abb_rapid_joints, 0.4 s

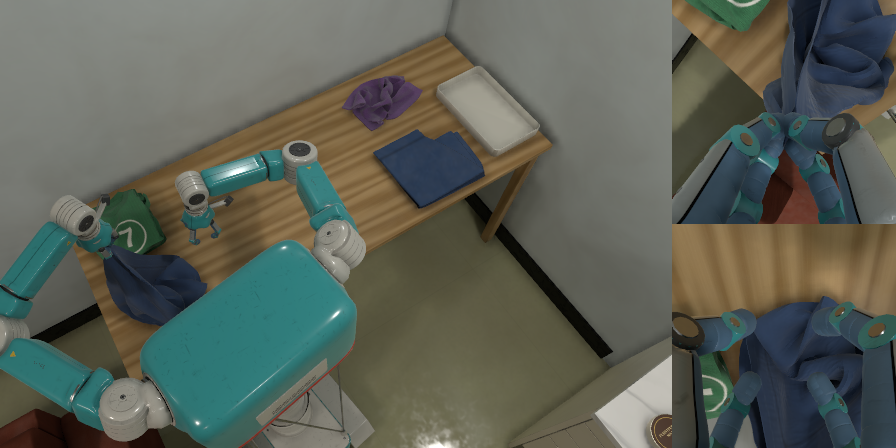R joints 67 36 -58 105 76 -95 -43, 420 -91 990, 2 10 -99, -51 86 7, 50, tips 0 -32 123, 32 0 124, 0 32 123, -31 0 123. L joints 85 46 -60 101 -92 98 -28, 471 135 1120, 15 -3 -99, -16 -99 0, 0, tips 0 6 122, 4 0 125, 0 -6 125, -10 0 120. Torso joints 509. Base. Camera -362 79 2351, 36 -31 -88, -65 -76 0
T_ROB_R: MoveAbsJ [66.8,36.0,-58.4,105.3,76.4,-94.7,-43.1], vmax, fine, tool0;
T_ROB_R: g_MoveTo 50.2;
T_ROB_R: Set_thumb [0.0,-31.6,123.0];
T_ROB_R: Set_index [31.6,0.0,123.5];
T_ROB_R: Set_middle [0.0,31.9,123.4];
T_ROB_R: Set_ring [-31.5,0.0,123.3];
T_ROB_L: MoveAbsJ [85.1,45.9,-59.6,100.8,-91.7,97.6,-27.6], vmax, fine, tool0;
T_ROB_L: g_MoveTo 0.0;
T_ROB_L: Set_thumb [0.0,6.4,122.3];
T_ROB_L: Set_index [3.8,0.0,124.8];
T_ROB_L: Set_middle [0.0,-5.6,125.1];
T_ROB_L: Set_ring [-10.3,0.0,119.5];
Set_torso [509.0];
Set_base [0.0,0.0,0.0];

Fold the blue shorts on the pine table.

T_ROB_R: MoveAbsJ [63.2,38.4,-56.3,107.4,75.5,-89.8,-45.7], vmax, fine, tool0;
T_ROB_R: g_MoveTo 49.9;
T_ROB_R: Set_thumb [0.0,-31.3,123.7];
T_ROB_R: Set_index [31.8,0.0,123.5];
T_ROB_R: Set_middle [0.0,32.0,123.4];
T_ROB_R: Set_ring [-31.1,0.0,123.3];
T_ROB_L: MoveAbsJ [86.8,47.0,-57.4,103.5,-91.0,97.4,-25.3], vmax, fine, tool0;
T_ROB_L: Set_thumb [0.0,-24.7,94.3];
T_ROB_L: Set_index [-40.3,0.0,71.4];
T_ROB_L: Set_middle [0.0,37.5,71.4];
T_ROB_L: Set_ring [25.2,0.0,84.7];
Set_base [-0.1,0.0,0.0];
